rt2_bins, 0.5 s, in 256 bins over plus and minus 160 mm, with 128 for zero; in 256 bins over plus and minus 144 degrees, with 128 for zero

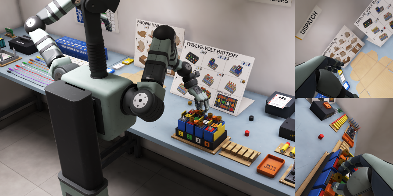R 462 -195 129, 0 0 -100, -20 -98 0, 25, tips 13 21 104, 21 58 105, 6 58 105, -9 34 54. L 434 361 400, 0 0 -100, -100 0 0, 81, tips 13 10 103, 18 -89 104, 3 -89 105, -11 -90 102. Base. Camera -854 -1016 1087, 66 57 -50, 63 -78 -6

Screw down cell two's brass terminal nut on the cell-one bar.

0 127 128 128 128 128 181 175 128 128 128 127 128 128 128 128 128 128 128 128 128 128 128 128 128 128 0 128 128 128 128 128 128 128 128 128 128 128 128 128 128 128
